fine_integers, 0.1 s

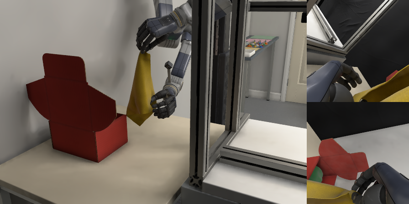R 545 -17 357, 3 -66 -75, 96 -20 21, 0, tips 15 42 122, 21 56 125, 5 56 125, -13 52 122, -28 54 109. L 563 14 160, 92 -37 -14, -38 -93 0, 34, tips 15 -22 124, 21 -71 125, 4 -71 125, -13 -70 122, -28 -72 110. Base. Camera 1452 559 549, -81 -49 -34, -51 86 -3
54474,-1701,35679,19882,14992,-5389,0,1532,4188,12236,2145,5633,12493,451,5587,12454,-1267,5186,12171,-2758,5411,10921,56312,1431,15952,21605,-4178,18712,3417,1495,-2227,12396,2097,-7147,12532,408,-7143,12495,-1253,-7016,12177,-2769,-7229,10964,0,0,0

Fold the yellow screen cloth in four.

54470,-1685,35685,19875,14987,-5395,0,1594,4864,12034,2082,5093,12281,461,5480,12423,-1268,5267,12171,-2752,5407,10922,56219,1421,15979,21606,-4177,18711,2974,1496,-2526,12395,2097,-6900,12532,406,-7039,12497,-1254,-6769,12177,-2762,-6982,10962,-18,4,0
